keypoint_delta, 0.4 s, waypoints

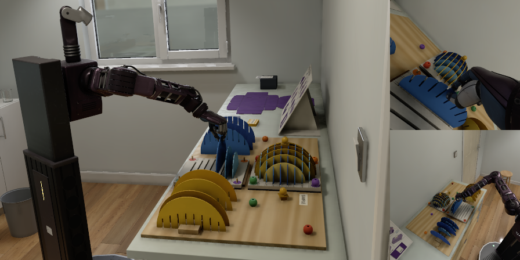R 63 528 1566, 12 99 -7, 97 -13 -20, 0, tips 18 33 103, 18 44 104, 5 33 54, -8 32 49, -18 32 46. Base. Camera 683, -2 30 95, 100 6 0

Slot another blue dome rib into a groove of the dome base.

R501510501502499496502499497t500508497i500493498m500500500r500500500l500500500 B500500500
